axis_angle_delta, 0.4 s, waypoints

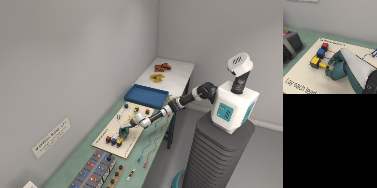R 485 -560 44, 49 25 -84, 45 -89 0, 9, tips 14 30 124, 15 64 126, 6 43 73, -10 41 65, -22 40 58. Base. Camera 1010 301 1200, -53 -62 -58, -76 65 -1

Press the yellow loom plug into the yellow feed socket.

position: 0.0 0.3 -0.1; gripper: 0.2; thumb: 0.0 0.4 0.0; index: 0.0 -0.7 0.0; middle: 0.0 0.0 0.0; ring: 0.0 -0.1 0.1; little: 0.0 0.0 0.1
base: 0.0 0.0 0.0
